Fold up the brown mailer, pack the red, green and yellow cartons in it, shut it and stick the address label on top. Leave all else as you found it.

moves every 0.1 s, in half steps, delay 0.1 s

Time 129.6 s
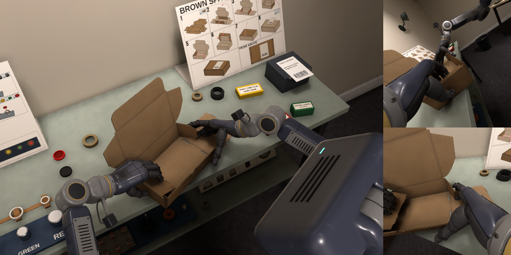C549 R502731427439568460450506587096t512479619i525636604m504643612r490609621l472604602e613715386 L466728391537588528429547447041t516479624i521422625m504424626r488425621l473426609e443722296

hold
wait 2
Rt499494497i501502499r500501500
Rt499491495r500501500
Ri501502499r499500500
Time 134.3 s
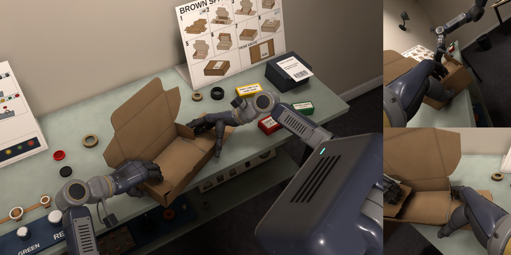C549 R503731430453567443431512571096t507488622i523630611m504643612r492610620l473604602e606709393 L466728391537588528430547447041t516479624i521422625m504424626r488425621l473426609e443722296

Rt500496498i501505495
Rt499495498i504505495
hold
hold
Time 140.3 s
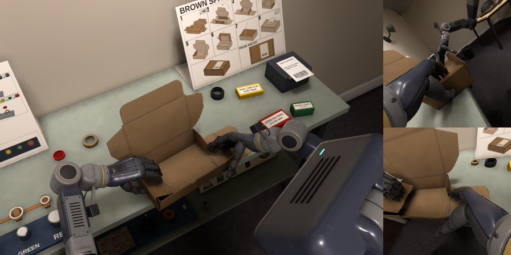C549 R516730414438567460456512589096t514488623i521610623m504610625r489606621l472604602e623720372 L465728392544588517418547468041t516479625i521422625m504424626r488425621l473426609e439714307

R516498530504466501500i500490503r498500500
R516498530504466503500r499501500e491472537
R512500531504468503500i501499500
R506502530504472503500i501506499
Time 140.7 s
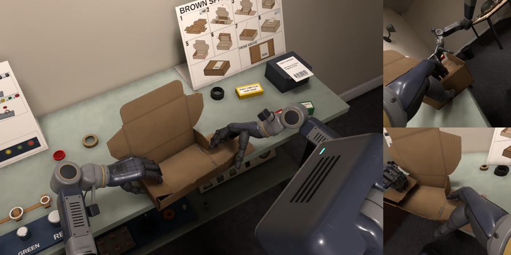C549 R520730422450568446432508573096t515488623i520594628m504607625r487607622l472603603e622713382 L465728392544588517418547468041t516479625i521422625m504424626r488425621l473426609e439714307

R502504530504474503500i501510497
R498504534502474504500i501512497
R492504533502476504500
R486504532502480502500i500506498
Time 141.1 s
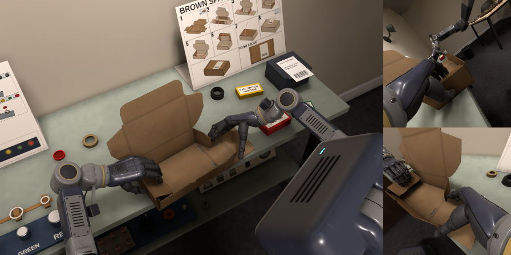C549 R520731428458567439420505560096t515488623i521601626m504607625r488607622l472603603e617710388 L465728392544588517418547468041t516479625i521422625m504424626r488425621l473426609e439714307

R481502525502486500500
R476502515
R474502503500498500500
R475502495
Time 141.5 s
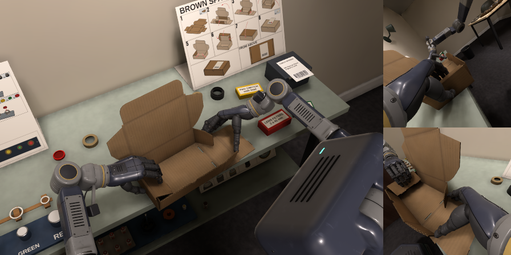C549 R515731433464568436415504553096t515488623i521604625m504607625r488607622l472603603e607706395 L465728392544588517418547468041t516479625i521422625m504424626r488425621l473426609e439714307

R478500489i500503499
R480498484i501504499e495496505
R486500486
Ri503503499r500499500
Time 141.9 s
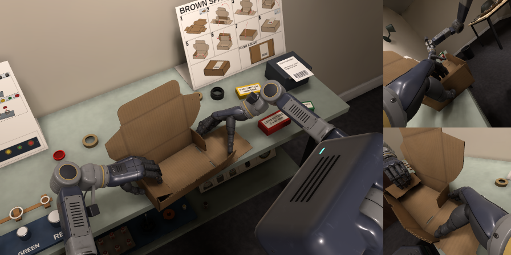C549 R511731431463568437415504553096t515488623i519606624m504607625r487608621l472603603e606706396 L464728392544588517418547468042t517481625i521422625m504424626r488425621l473426609e439714307

hold
Ri504502500r500498500
Rt500497498i505505497m500503498r500502498l500504498
R506496499t500488494i505514491m500512493r500510493l500509493
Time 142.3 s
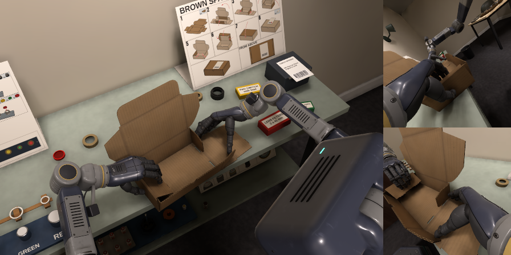C549 R511731431463568437416504553096t515488623i519608623m504607624r488608621l472604602e606706396 L464728392544588517418547468042t517481625i521422625m504424626r488425621l473426609e439714307

R515494506t502482490i505523481m500516490r500522484l498517486
R524492513t502479485i504524477m500517488r500522483l497518483
R526494515t500485488i501517483r500513490
R521496507500502500500t498493492i498504498m500508493
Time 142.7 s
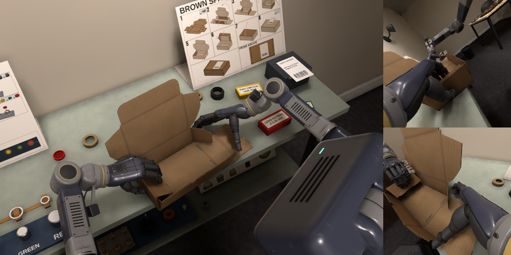C549 R514730434463568436415504553096t517467611i524631603m504624613r488630605l470622587e607705396 L465728392544588517418547468042t516480625i521422625m504424626r488425621l473426609e439714307

R516500498500504500500t499498497i497497506
R511502491500506500500
R510502483500508500500
R509502479500508500500
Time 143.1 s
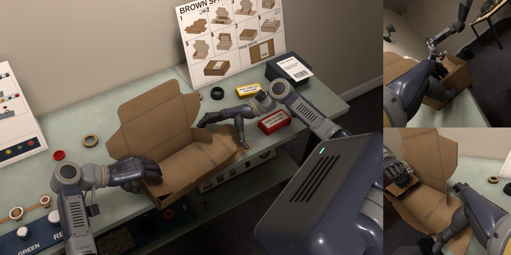C549 R517731433461568438417504556096t515464606i522631606m504630608r488631604l470623585e610706394 L465728392544588517418547468042t516480625i521422625m504424626r488425621l473426609e439714307

R507502479500510500500i499499501
R498502480500510500500
R486500482500512500500e511506491
R480498484500512500500
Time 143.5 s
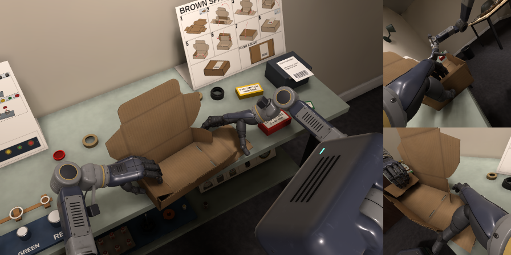C549 R517731429456568441422504562096t516463606i521630607m504630608r488631604l470624585e614710389 L465728392544588517418547468042t516480625i521422625m504424626r488425621l473426609e439714307

R481498490500510500500
R487500494
R496500497
hold
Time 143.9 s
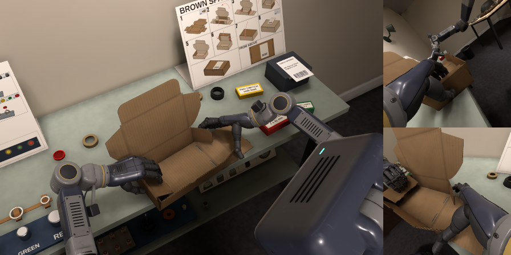C549 R514731428453568443425504567096t515463606i521630607m504630608r488631604l470624585e615711388 L465728392544588517418547468041t516479625i521422625m504424626r488425621l473426609e439714307

Rt499501500
hold
R499500504502500500500
R495502509502500502500
R487504512502500504500t500500501
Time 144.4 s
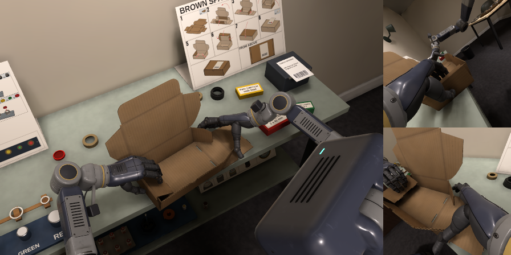C549 R514731429453568444425504567096t515464606i521630607m504630608r488631604l470624585e615711389 L465728392544588517418547468041t516479625i521422625m504424626r488425621l473426609e439714307

R481504510
R478502505502500502500
R477500497
R480500488
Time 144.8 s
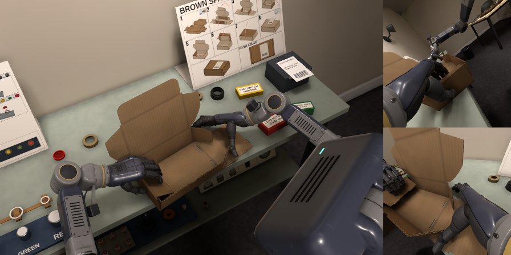C549 R509732430452568444425501566096t514464606i521630607m504630608r488631604l470624585e611711390 L465728392544588517418547468041t516479625i521422625m504424626r488425621l473426609e439714307

R484500484
R490500487500500500500t501500500
hold
R500498498
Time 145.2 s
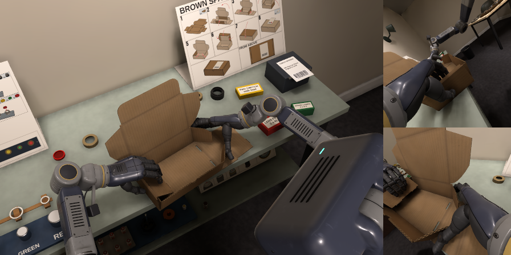C549 R507732428452568444425501566096t515464606i521630607m504630608r488631604l470624585e610712390 L465728392544588517418547468041t516479625i521422625m504424626r488425621l473426609e439714307

Rt501500500
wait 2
R499500494500506500500
R499500488500512498500e513500492
R500500484500514498500e519502488
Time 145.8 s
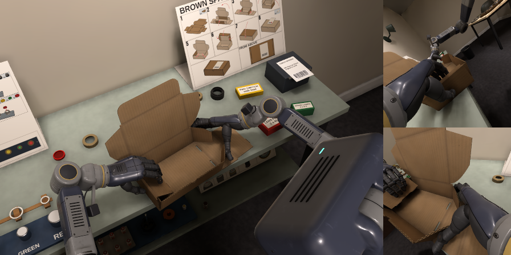C549 R506732428451568446427502568096t515464606i521630607m504630608r488631604l470624585e610712390 L465728392544588517418547468041t516479625i521422625m504424626r488425621l473426609e439714307

R498498482502516500500e516506486
R498500482500516500500
R498498486500514500500t501500499
R497498488500512500500
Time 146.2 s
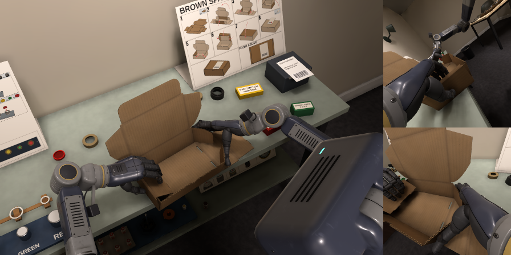C549 R506732425444568453436502577096t515463606i521630607m504630608r488631604l470624585e615713386 L465728392544588517418547468042t516480625i521422625m504424626r488425621l473426609e439714307

R495498491500510500500
hold
Rt501501501
hold
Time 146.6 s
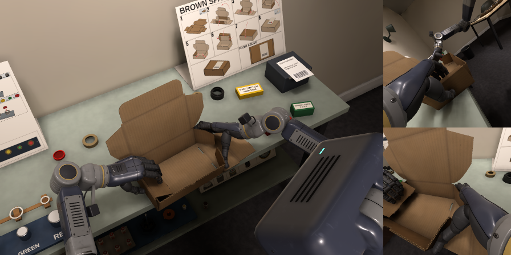C549 R505732424442568455440502580096t515463605i521630607m504630608r488631604l470624585e616714385 L465728392544588517418547468042t516480625i521422625m504424626r488425621l473426609e439714307

hold
R504500500502500502500t501501501
R508502501
R507502495504502501500
R505504489504504503500t501501502
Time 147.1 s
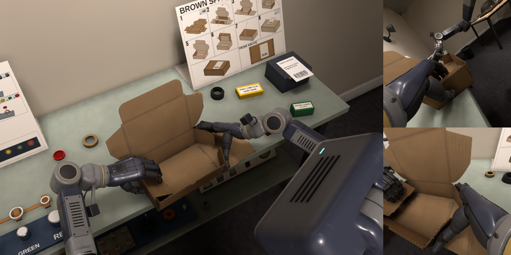C549 R506733424442568456440500580096t515463606i521630607m504630608r488631604l470624585e616715384 L465728392544588517418547468042t516480625i521422625m504424626r488425621l473426609e439714307

R500504486504508503500
R498504484504510503500t501501501
R494502487504510501500
R493500489502508500500i501499500e503504496
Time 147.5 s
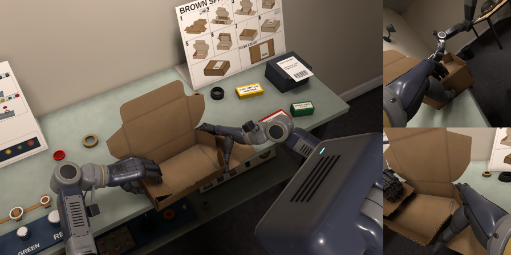C549 R506733422438568461444496583096t515464607i520630607m504630608r488631604l470624585e618718380 L465728392544588517418547468043t515481625i521422625m504424626r488425621l473426609e439714307

R493500491500508500500e502502498
Re500504496
R495502495500504502500
Rt504501501
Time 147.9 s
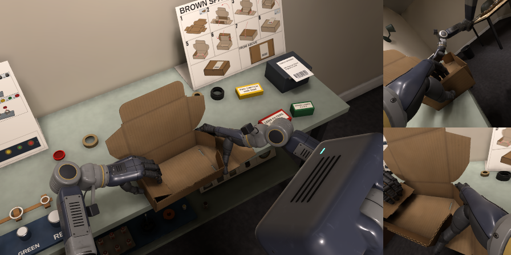C549 R506733421436568464448496585096t513464606i521629607m504630608r488631604l470624585e619718379 L464728392544588517418547468044t515482625i521423625m504424626r488425621l473426609e439714307

hold
hold
R498500498500500500500t503505505i500496504m500496504r500496504l501496505
R500500500500498500500t502505505r500495505l502495506
Ri500501500m500495504r500495504
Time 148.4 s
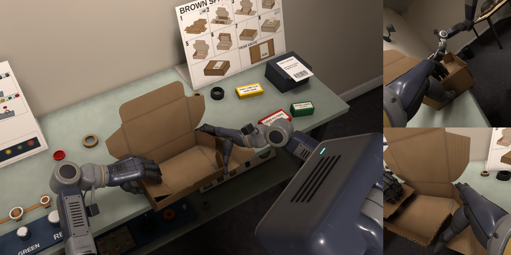C549 R506733421436568463447496585096t514464607i521628608m504628610r488629606l470622587e618718379 L464728392544588517418547468044t515482625i521423625m504424626r488425621l473426609e439714307

R500500498502500500500t501505504m500495504r500495504l501497503
R500500498t501505504m500495504r500495504
R500500500t501505504
Rt501506505
